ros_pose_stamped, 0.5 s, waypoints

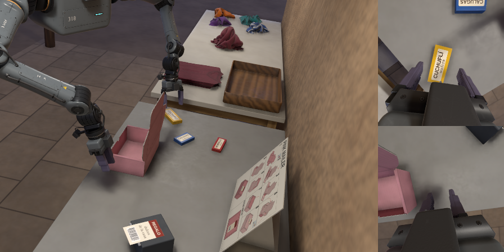R 476 -224 136, 30 16 -94, 46 -89 -1, 40. L 264 402 85, 26 -8 -96, -30 -95 0, 87. Base. Camera 1333 -995 1013, -48 71 -51, 78 62 12
right_pose: {position: {x: 0.4763, y: -0.2242, z: 0.1358}, orientation: {x: -0.956, y: -0.235, z: -0.168, w: 0.044}}
right_gripper: {position: 0.0400}
left_pose: {position: {x: 0.2644, y: 0.4019, z: 0.0854}, orientation: {x: 0.979, y: -0.152, z: 0.137, w: 0.021}}
left_gripper: {position: 0.0865}
base: {forward: 0.0000, left: 0.0000, turn_left: 0.000}

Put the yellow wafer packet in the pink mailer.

right_pose: {position: {x: 0.4766, y: -0.2236, z: 0.1358}, orientation: {x: -0.956, y: -0.235, z: -0.169, w: 0.044}}
left_pose: {position: {x: 0.2657, y: 0.4014, z: 0.0763}, orientation: {x: 0.974, y: -0.181, z: 0.132, w: 0.027}}
base: {forward: -0.0001, left: 0.0000, turn_left: 0.000}
